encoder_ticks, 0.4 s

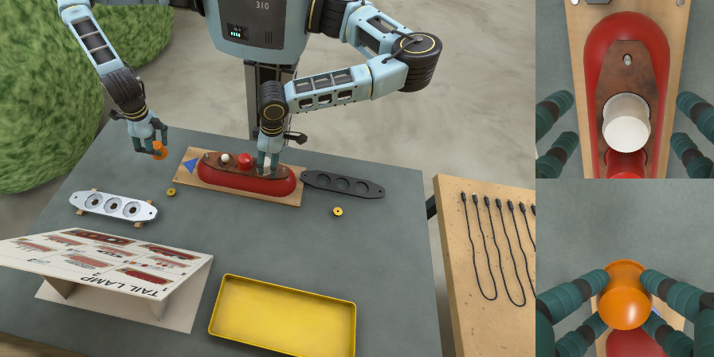R joints 113 45 -125 106 -79 68 49, 463 -199 936, 0 1 -100, -100 -8 0, 21, tips 19 -19 130, 19 19 130, -19 19 130, -19 -20 130. L joints 100 47 -108 117 -88 77 74, 411 148 941, 0 0 -100, 100 8 0, 76, tips 19 46 131, 19 -46 131, -19 -46 131, -19 46 131. Torso joints 711. Base. Camera 854 265 1570, -51 -14 -85, -29 96 1
3331,2562,625,3254,1154,2821,2607,21,19,-19,130,19,19,130,-19,19,130,-19,-20,130,3189,2577,819,3379,1044,2928,2889,76,19,46,131,19,-46,131,-19,-46,131,-19,46,131,711,0,0,2048

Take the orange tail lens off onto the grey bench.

3216,2645,630,3182,1069,2782,2498,6,19,-11,128,19,6,126,-19,7,126,-19,-5,125,3168,2532,813,3355,1024,2910,2914,76,19,46,131,19,-47,131,-19,-46,131,-19,46,131,711,0,0,2048
